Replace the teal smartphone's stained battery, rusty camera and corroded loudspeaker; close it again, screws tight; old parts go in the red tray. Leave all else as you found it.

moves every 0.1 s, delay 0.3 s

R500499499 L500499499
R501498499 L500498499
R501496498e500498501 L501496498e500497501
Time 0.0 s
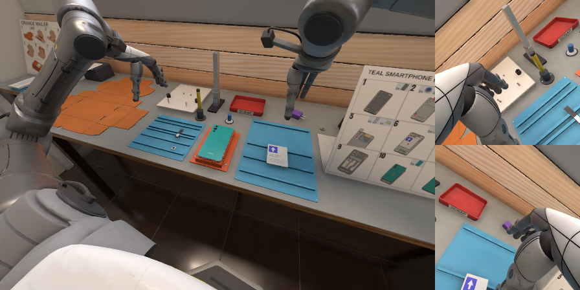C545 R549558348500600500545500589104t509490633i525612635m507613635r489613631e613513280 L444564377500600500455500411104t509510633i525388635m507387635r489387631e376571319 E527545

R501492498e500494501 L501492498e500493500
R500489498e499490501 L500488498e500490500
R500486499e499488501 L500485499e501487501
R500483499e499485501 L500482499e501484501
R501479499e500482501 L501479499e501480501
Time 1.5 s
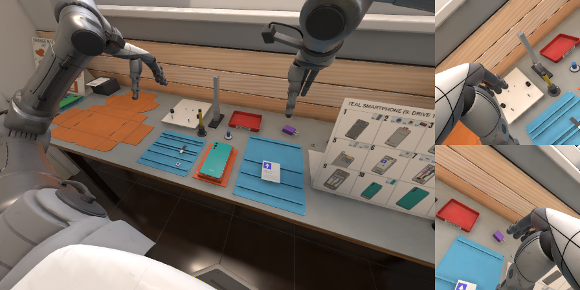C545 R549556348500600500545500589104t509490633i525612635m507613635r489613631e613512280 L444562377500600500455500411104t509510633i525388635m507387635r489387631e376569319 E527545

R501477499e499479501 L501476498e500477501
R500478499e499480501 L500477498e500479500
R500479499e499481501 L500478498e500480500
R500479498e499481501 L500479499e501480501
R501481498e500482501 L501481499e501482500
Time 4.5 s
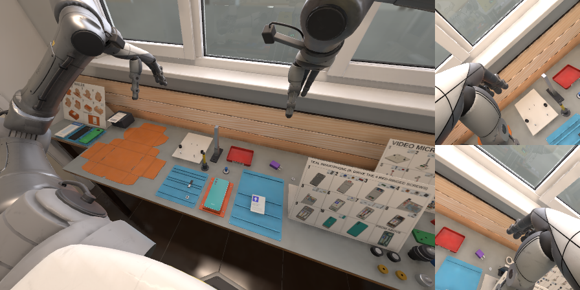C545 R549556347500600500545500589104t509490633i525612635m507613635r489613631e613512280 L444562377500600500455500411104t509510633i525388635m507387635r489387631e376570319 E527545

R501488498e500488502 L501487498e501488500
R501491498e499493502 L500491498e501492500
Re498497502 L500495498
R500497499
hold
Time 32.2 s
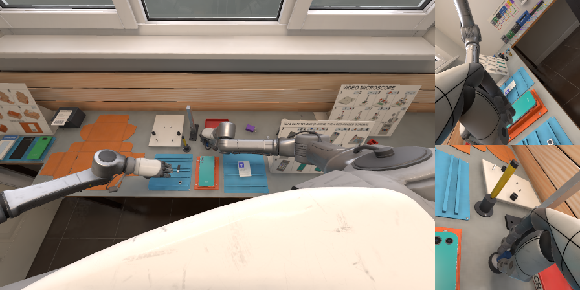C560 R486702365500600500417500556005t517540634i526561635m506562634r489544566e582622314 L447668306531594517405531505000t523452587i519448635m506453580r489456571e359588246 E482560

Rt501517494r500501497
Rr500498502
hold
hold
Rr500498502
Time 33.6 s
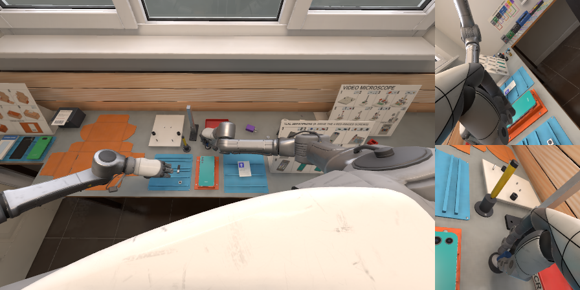C560 R486702365500600500417500556004t517541634i525561636m506561634r489540567e582622314 L447668306531594517405531505000t523452587i519448635m506453580r489456571e359588246 E482560

R501479498500499500500 L529517491509500500500
R500477494500497500500 L537522489512500500500
R501478490499494500500 L542525488513500500500
R501483483499489501500 L544527488513499500500
R502488477499485501500 L542527488513499501500
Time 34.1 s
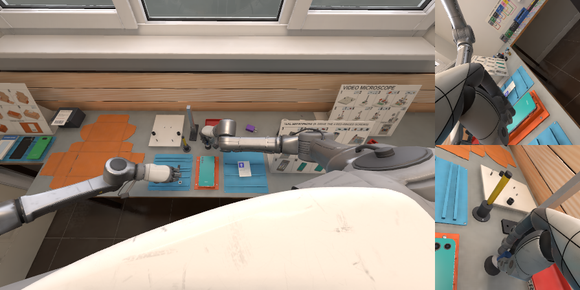C560 R486694364500600501416500555004t517541634i525561636m506561634r489540567e585619316 L459676303531591528405530509000t523452587i519448635m506453580r489456571e363598244 E482560

R502493472499483502500 L539526490511500501500
R502495470499481502500 L534525494509500500500
R502497469499480502500 L526523499
R501497469498481501500 L518521501503500500500
R501499472498483501500 L511519503
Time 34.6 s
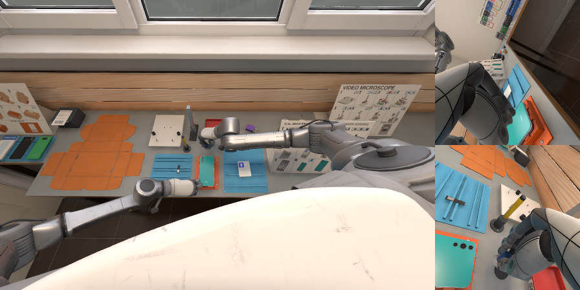C560 R487688353498600500405498531004t517541634i525561636m507561634r489540567e591611321 L479689300531584546405527515000t523452587i519448635m506453580r489456571e377617239 E482560

R501502477499485501500 L507516503
R501507482499488501500 L503512502
R501510488499492501500 L501508502
R500511494 L500504501
R500511497499499500500 L500501501
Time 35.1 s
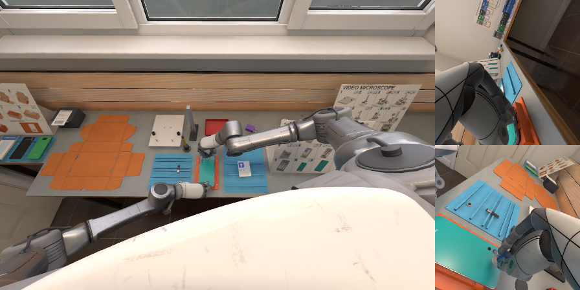C560 R487689340496600498400496503004t517541634i525561636m507561634r489540567e592604327 L485699302531582548405527516000t523452587i519448635m506453580r489456571e387626236 E482560

R500508498 Li500501500
R500503499
R500501499
R500500499
Li500499500
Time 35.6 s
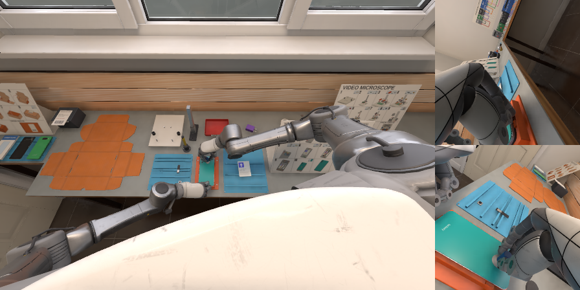C560 R487694338496600497400496500004t517541634i525561636m507561634r489540567e591604328 L485700302531582548405527516000t523452587i519449634m506453580r489456571e388627236 E482560

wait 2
Li499498501
Li499497501
R500500499
R500501499
hold
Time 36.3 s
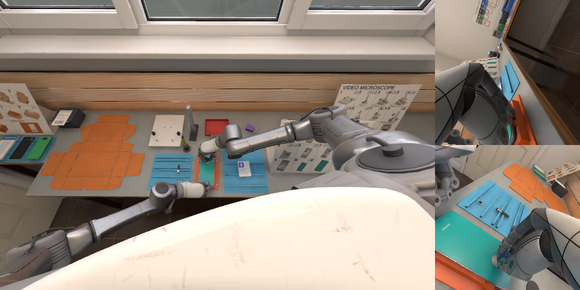C560 R487694338496600497400496500004t517541634i525561636m507561634r489540567e590604328 L485700302531582548405527516000t522452587i519450634m506453580r489456571e388627236 E482560

R501501499
hold
Li499497501
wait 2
L500500501
L501500504
L501500507
L500500509
R500502500 L500500511
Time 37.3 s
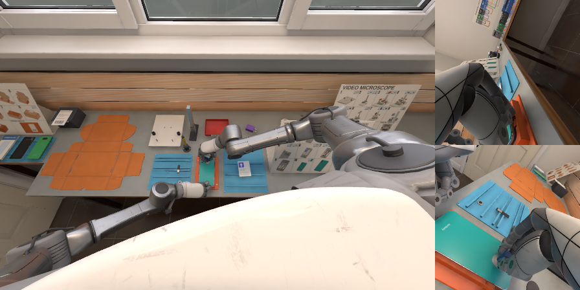C560 R487694339496600497400496500004t517541634i525561636m506561634r489540567e590605328 L485700303531582547405527516000t523452587i519448634m506453580r489456571e388627236 E482560

L500500512
hold
L499500513
Li499496501
Li499495501
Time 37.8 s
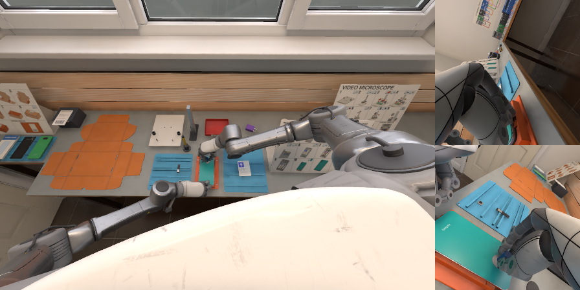C560 R487694340496600497400496500004t517541634i525561636m506561634r489540567e590605329 L485700304532583546405527516000t523452587i519450634m506453580r489456571e388627239 E482560

hold
L500500513i498494502
hold
hold
hold
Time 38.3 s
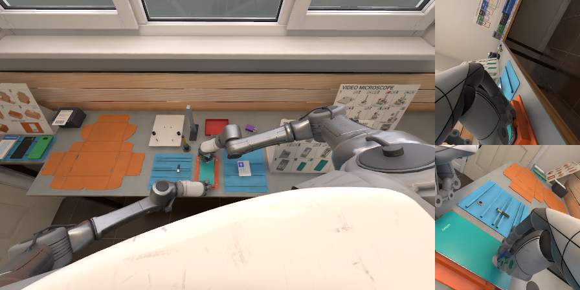C560 R487694340496600497400496500004t517541634i525561636m506561634r489540567e590604329 L485700304532583546405527516000t522452587i520450634m506453580r489456571e388626239 E482560

R501500501
R501500500 Li497494502
R501500500 Li497493502
R501499500
R501498500 Li497493502
R501497500
hold
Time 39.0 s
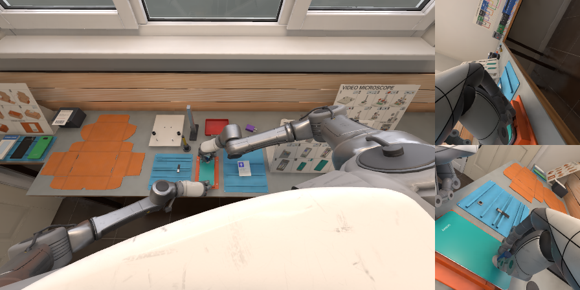C560 R487694340496600497400496500004t517541634i525561636m506561634r489540567e590604329 L486700304532583546405527516000t523452587i519449634m506453580r489456571e388626239 E482560

R500498501 Li497493502
R500498501
R500498501
R501498501
R501498501 Li497492502
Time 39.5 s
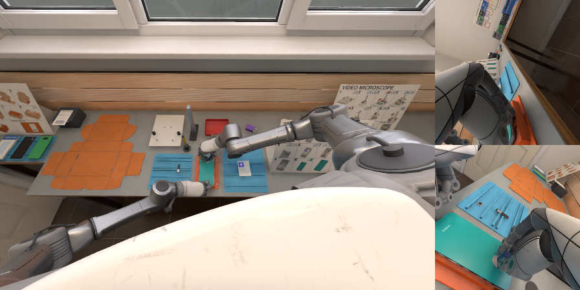C560 R487693340496600497400496500004t517541634i525561636m506561634r489540567e590604330 L486700304532583546405527516000t523452587i519449634m506453580r489456571e388626239 E482560

hold
hold
hold
hold
hold
R501501502 Li496491502
